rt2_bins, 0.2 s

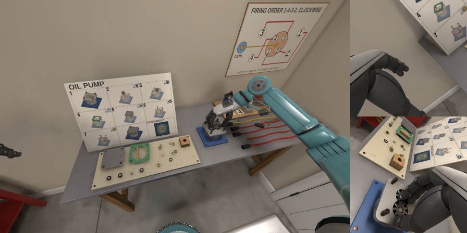R 475 -301 69, 0 0 -100, 28 96 0, 34, tips 15 22 124, 24 71 126, 6 71 125. L 398 410 151, 0 0 -100, -100 0 0, 96, tips 15 12 123, 21 -106 124, 4 -106 125. Base. Head -14 44. Camera 170 -20 480, 69 -18 -70, -25 -97 0

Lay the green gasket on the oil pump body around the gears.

0 128 128 141 128 128 128 163 128 128 128 128 128 128 128 128 128 128 128 128 128 128 128 0 128 128 128 128 128 128 128 128 128 128 128 128 128 128
